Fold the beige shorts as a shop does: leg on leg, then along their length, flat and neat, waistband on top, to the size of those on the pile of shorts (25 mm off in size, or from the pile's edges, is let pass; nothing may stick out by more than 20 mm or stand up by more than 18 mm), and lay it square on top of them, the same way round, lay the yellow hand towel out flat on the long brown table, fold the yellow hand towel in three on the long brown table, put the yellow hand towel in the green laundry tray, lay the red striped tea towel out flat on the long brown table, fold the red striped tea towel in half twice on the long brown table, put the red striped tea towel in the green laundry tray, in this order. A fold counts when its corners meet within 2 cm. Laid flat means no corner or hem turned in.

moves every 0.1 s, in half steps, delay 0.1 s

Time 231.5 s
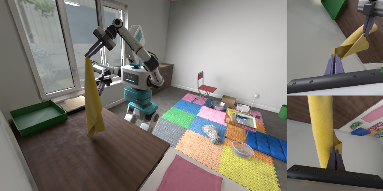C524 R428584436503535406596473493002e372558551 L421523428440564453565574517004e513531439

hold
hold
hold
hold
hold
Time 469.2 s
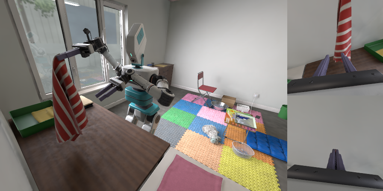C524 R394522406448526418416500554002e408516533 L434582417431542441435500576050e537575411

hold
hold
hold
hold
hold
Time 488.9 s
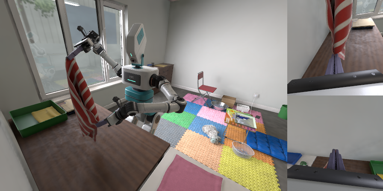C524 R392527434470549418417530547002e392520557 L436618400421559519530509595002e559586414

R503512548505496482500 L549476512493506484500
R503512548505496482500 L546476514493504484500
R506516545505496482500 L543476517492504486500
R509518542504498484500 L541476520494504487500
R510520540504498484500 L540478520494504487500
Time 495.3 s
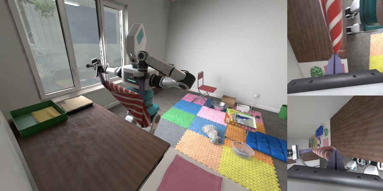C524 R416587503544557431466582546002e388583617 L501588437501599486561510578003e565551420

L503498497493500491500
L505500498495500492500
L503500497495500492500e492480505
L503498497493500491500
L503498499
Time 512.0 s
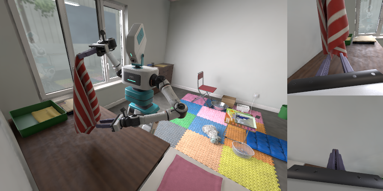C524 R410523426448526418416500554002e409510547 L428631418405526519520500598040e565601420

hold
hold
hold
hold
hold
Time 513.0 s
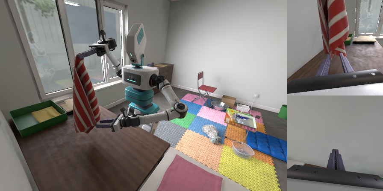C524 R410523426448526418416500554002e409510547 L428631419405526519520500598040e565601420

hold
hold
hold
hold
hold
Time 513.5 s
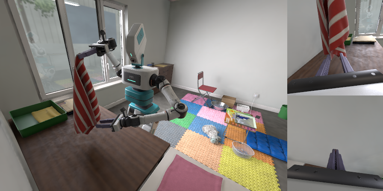C524 R410523426448526418416500554002e409510547 L428631419405526519520500598040e565601420

hold
hold
hold
hold
hold
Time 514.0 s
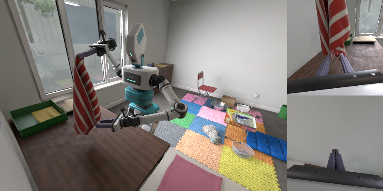C524 R410523426448526418416500554002e409510547 L428631419405526519520500598040e565601420

hold
hold
hold
hold
hold
hold
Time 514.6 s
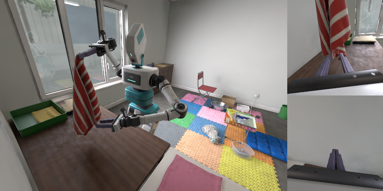C524 R410523426448526418416500554002e409510547 L428631419405526519520500598040e565601420

hold
hold
hold
hold
hold
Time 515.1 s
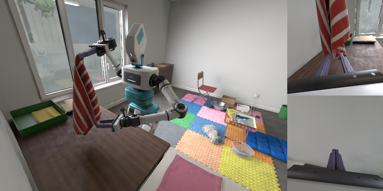C524 R410523426448526418416500554002e409510547 L428631419405526519520500598040e565601420

hold
hold
hold
hold
hold
hold
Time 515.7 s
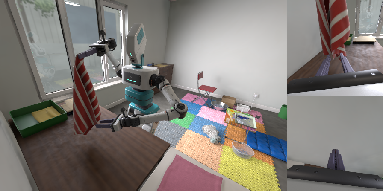C524 R410523426448526418416500554002e409510547 L428631419405526519520500598040e565601420

hold
hold
hold
hold
hold
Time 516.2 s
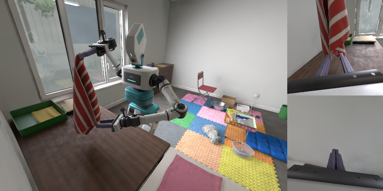C524 R410523426448526418416500554002e409510547 L428631419405526519520500598040e565601420

hold
hold
hold
hold
hold
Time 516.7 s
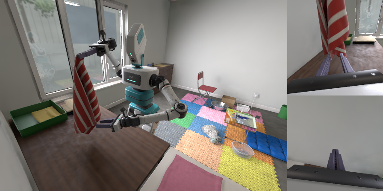C524 R410523426448526418416500554002e409510547 L428631419405526519520500598040e565601420

hold
hold
hold
hold
hold
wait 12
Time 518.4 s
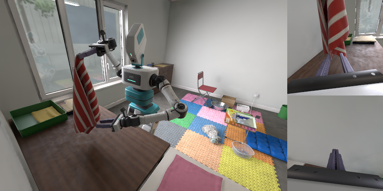C524 R410523426448526418416500554002e409510547 L428631419405526519520500598040e565601420

hold
hold
hold
hold
hold
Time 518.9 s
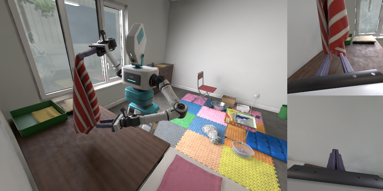C524 R410523426448526418416500554002e409510547 L428631419405526519520500598040e565601420

hold
hold
hold
hold
hold
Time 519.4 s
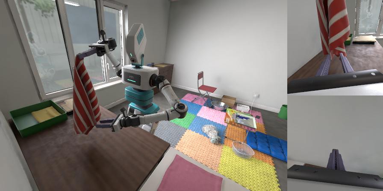C524 R410523426448526418416500554002e409510547 L428631419405526519520500598040e565601420

hold
hold
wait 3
L499504497500500500495
L496506494500500500489
L494508493
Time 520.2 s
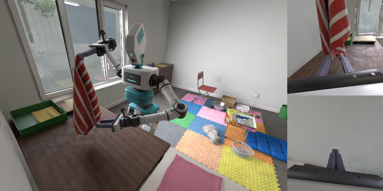C524 R410523426448526418416500554002e409510547 L428632418405526519520500598040e564601420

L495508496500500500484
L495508496
L496508494
L498506495
L498502499
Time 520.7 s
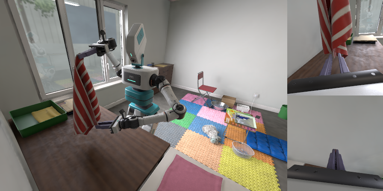C524 R410523426448526418416500554002e409510547 L427634417405526519520500598024e563603420

hold
hold
hold
hold
hold
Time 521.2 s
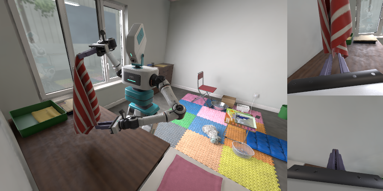C524 R410523426448526418416500554002e409510547 L426634417405526519520500598024e562603420

hold
hold
hold
hold
hold
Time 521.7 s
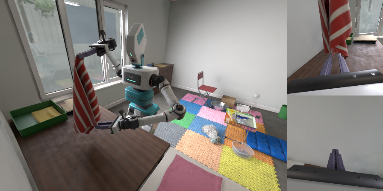C524 R410523426448526418416500554002e409510547 L426634417405526519520500598024e562603420

hold
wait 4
L498500499500500500496
L499500497500500500492
L499500497
L499500497500500500488
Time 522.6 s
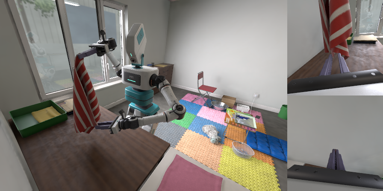C524 R410523426448526418416500554002e409510547 L426634416405526519520500598024e562603420

hold
L499500497
hold
L498500499
hold
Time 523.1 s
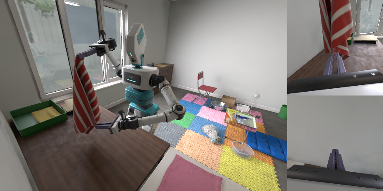C524 R410523426448526418416500554002e409510547 L426634416405526519520500598012e562603420

hold
hold
hold
L500500500500500500503
hold
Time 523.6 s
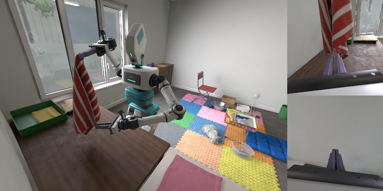C524 R410523426448526418416500554002e409510547 L426634416405526519520500598012e562603420

L500500500500500500497
hold
L500500500500500500496
hold
L500500500500500500497
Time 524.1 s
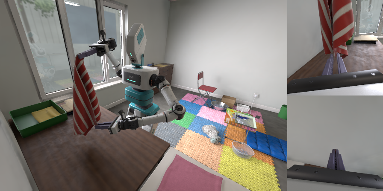C524 R410523426448526418416500554002e409510547 L426634416405526519520500598008e562603420

L500500500500500500497
hold
L502500501500500500505
L502500501500500500497
L500500500
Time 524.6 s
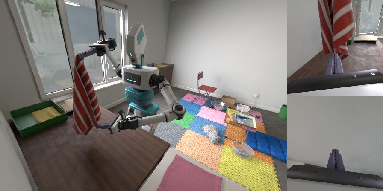C524 R410523426448526418416500554002e409510547 L426634416405526519520500598002e562603420

L500500500500500500497
hold
L500500500
hold
hold
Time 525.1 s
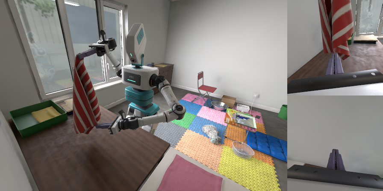C524 R410523426448526418416500554002e409510547 L426634416405526519520500598002e562603420

hold
hold
hold
hold
hold
R494500515500498494500 L516490498496502494500
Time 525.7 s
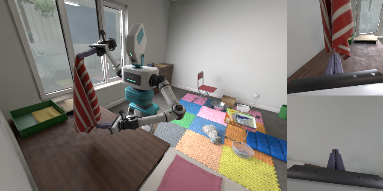C524 R410523426448526418416500554002e409510547 L426634416405526519520500598002e562603420

R488500532503496486500 L532480495494504487500
R485498539503496482500 L536476495493504484500e521438489
R486502537505496482500 L536478495491504486500e522442493
R486504535505496482500 L539480494491504486500
R486502535505496482500 L539480494491504484500
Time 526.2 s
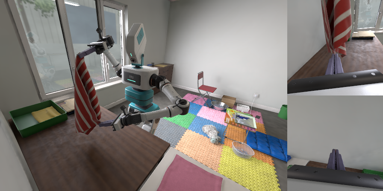C524 R407523434454534418415509551002e403512554 L433630415409536520523504597002e567591418

R486502537505498482500 L536478495491504484500
R486502537503498482500 L536478495493504484500
R490508537503496482500 L539478498493504484500
R494512538505496482500 L540476503491506486500
R493512540505496482500 L539474504491506486500
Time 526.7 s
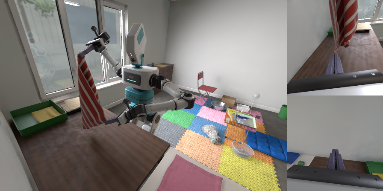C524 R404524444464543417416522549002e395517563 L444624413416551519527508596002e573581419

R493514540505496481500 L541474505491504484500
R494516538505496481500 L541476505491504484500
R496514539503496482500 L539476504492504486500
R496514539503496482500 L539476504492504486500
R495514541505496482500e487522534 L541474505491504484500
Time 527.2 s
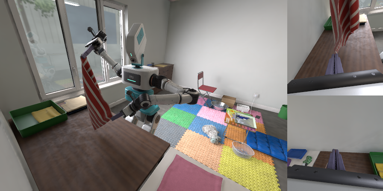C524 R402528455475551418419535547002e389523572 L455617414425564517532512594002e579576422

R497518540505498482500 L539472509491506484500
R501522541505498482500 L539472511493506484500
R501524541505496482500 L538472513493504484500
R502524539505496482500 L537470514491504486500
R502524539505496482500 L540470513491504486500
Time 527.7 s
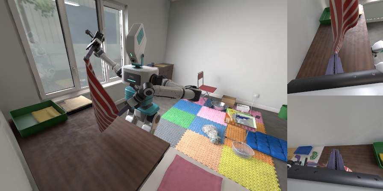C524 R402533466487557419424547545002e384531581 L466609417436575514537514592002e582572424

R502522539503496482500 L540472513493504484500
R503524542503496480500 L538472513493506484500
R503526542505496481500 L536472512491506484500
R505532538505496482500 L535474516491504484500
R508536535505496482500 L534476517493504484500
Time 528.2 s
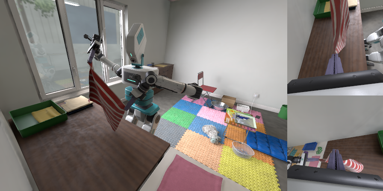C524 R403541479502562421433559544002e380543591 L478600421449585509544517589002e582568425

R510540536505496482500 L533476519493504484500
R510540536505496482500 L532476517491504484500
R508540535505496482500 L532476517491504484500e493480497
R508540535505496482500 L531478519493504484500e494476500
R510542536505496481500 L533478519493504484500
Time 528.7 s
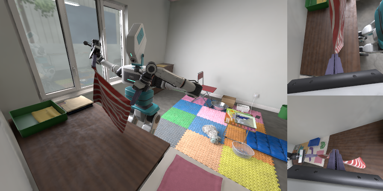C524 R405550487514563423441567544002e379552598 L486594425460592504548517586002e581565424

R510542534505496482500 L532478517491506484500
R510544530504496484500 L526484516492504486500
R510548523504496484500 L520492516494504487500
R510550519504496484500 L518494515494504487500
R510550519503496486500 L516494515494504487500
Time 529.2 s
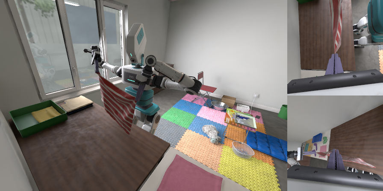C524 R408563496527562426451575545002e380565606 L494589430473596499554516583002e578560424

R509550521503498486500 L518496515494504489500
R511552521503498486500 L518496515494504489500
R511550521503496486500 L518494515494502487500
R509550521504496484500 L518494515492502486500
R509550521504496484500e521540519 L516494515492504488500
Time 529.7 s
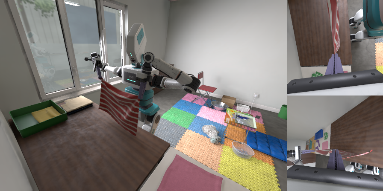C524 R411577501537559428460580545002e385577613 L499588434484598493558515580002e575556423

R512546520503498486500 L516494513494504489500
R508528512 L510496508
L503500503
L502502501501500498500
L500500500
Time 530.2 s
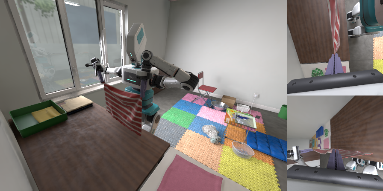C524 R413586505544557430467582546002e389584618 L502587437491599489561514578002e572553422

hold
L500500500
R500500500
hold
L502500501
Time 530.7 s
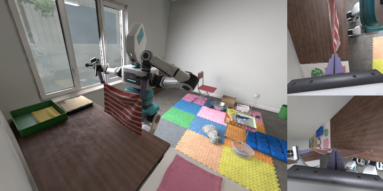C524 R413586505543557430467582546002e389584618 L502587437492599489561514578002e572553422

hold
hold
hold
hold
hold
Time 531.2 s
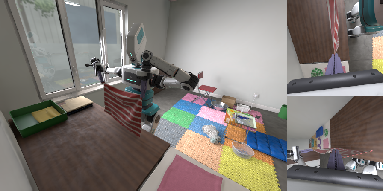C524 R413586505543557430467582546002e389584618 L502587437492599489561514578002e572553422

hold
hold
hold
hold
hold
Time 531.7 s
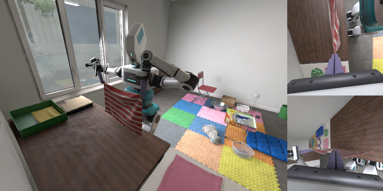C524 R413586505543557430467582546002e389584618 L502587437492599489561514578002e572553422

hold
hold
hold
hold
hold
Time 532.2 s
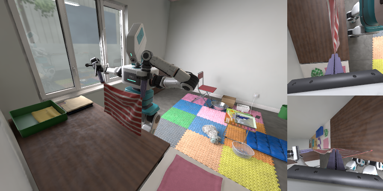C524 R413586505543557430467582546002e389584618 L502587437492599489561514578002e572553422

hold
hold
hold
hold
hold
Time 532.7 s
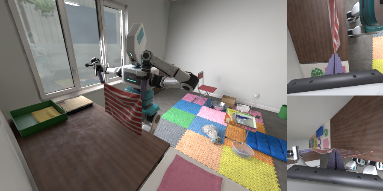C524 R413586505543557430467582546002e389584618 L502587437492599489561514578002e572553422

hold
hold
hold
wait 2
R496514499504500500500 L500514496
R494530498506500500500 L498528493503500499500
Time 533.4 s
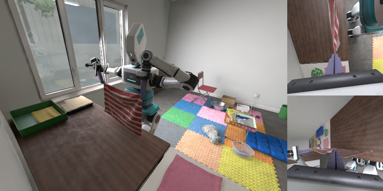C524 R413586505543557430467582547002e389584617 L502587437492599489561514578002e572554422

R495536496508500501500 L498534493505500498500
R493534495508500501500 L498534493503500497500
R489528489 L492530486503500497500
R484524481502502501500 L485524479
R482522476 L482522476503500499500
